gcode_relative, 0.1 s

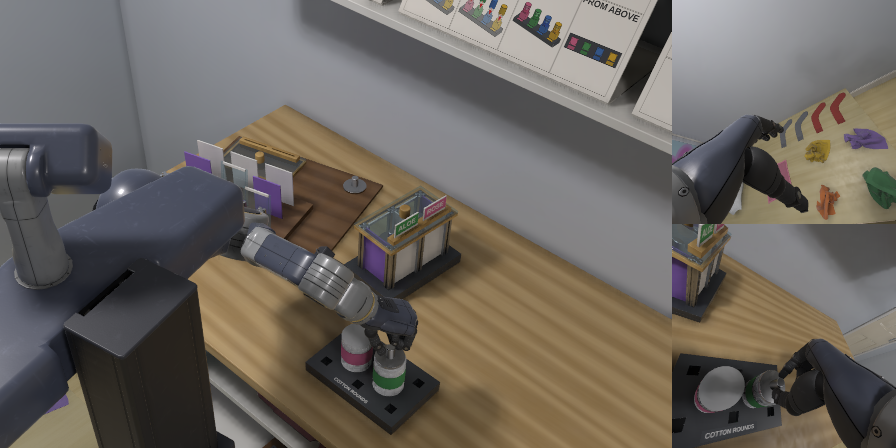R -234 -440 129, -6 0 -100, -63 -77 4, 9, tips 15 30 124, 16 62 126, 7 45 62, -10 43 56, -22 42 51. L 544 -43 337, 0 0 -100, -100 0 0, 96, tips 15 12 123, 21 -106 124, 4 -106 125, -13 -107 122, -28 -104 102. Base. Camera -668 465 1292, 39 -64 -66, -85 -53 1

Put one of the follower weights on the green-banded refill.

T1 G91 G1 X6.2 Y-6.3 Z9.7 A-0.3 B-0.3 C0.5 S18.6
T1 M100 (index) 0.0 1.3 0.0
T1 M100 (middle) 0.0 -3.0 2.0
T1 M100 (ring) 0.0 -2.0 1.0
T1 M100 (little) 0.3 -2.2 2.2
